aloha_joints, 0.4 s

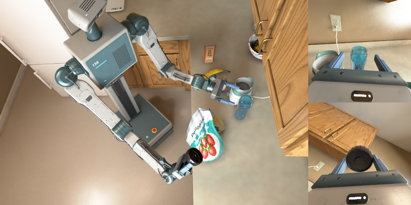R joints 45 -6 42 -39 77 -163, 779 -48 1217, 22 57 79, 38 -80 47, 77. L joints 13 9 111 -27 -51 -149, 682 374 1127, 90 42 -16, 42 -91 0, 94. Torso joints 869. Camera 950 -231 2242, -44 21 -87, 66 74 -15
[0.230, 0.157, 1.934, -0.477, -0.883, -2.598, 0.85, 0.783, -0.105, 0.734, -0.679, 1.346, -2.839, 0.70, 0.869]

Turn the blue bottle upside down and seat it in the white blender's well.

[0.244, 0.165, 1.880, -0.485, -0.848, -2.573, 0.85, 0.784, -0.104, 0.733, -0.678, 1.347, -2.839, 0.61, 0.869]
